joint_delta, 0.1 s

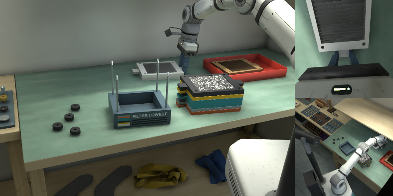R joints -21 61 54 7 64 96, 726 281 815, -3 10 -99, 98 21 0, 31. Torso joints 435. Camera -539 426 1302, 90 0 -45, 1 -100 3

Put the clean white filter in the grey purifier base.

R501478524501498499469
